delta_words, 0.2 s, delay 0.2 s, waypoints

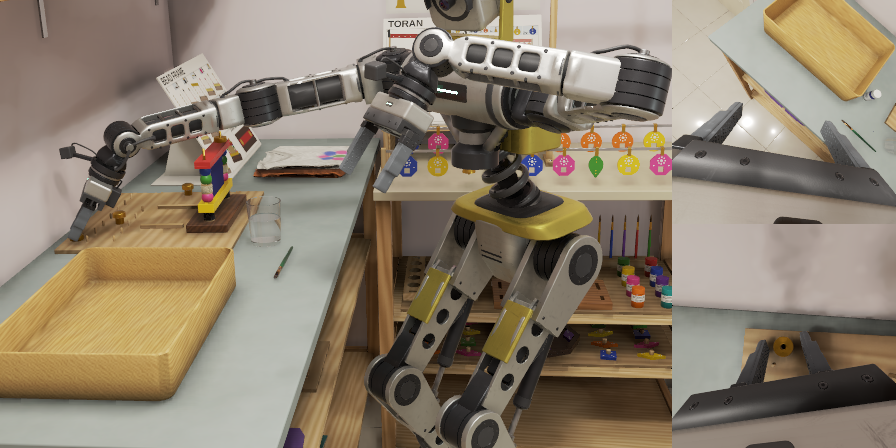R -543 563 1763, -52 85 -9, -18 0 98, 44. L 30 355 1335, -54 81 -24, -40 0 92, 110. Base. Camera 591, -1 31 95, 100 4 0

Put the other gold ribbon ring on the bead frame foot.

R down 1 tipaway 0 close 40 L near 1 tipaway 0 B500500500
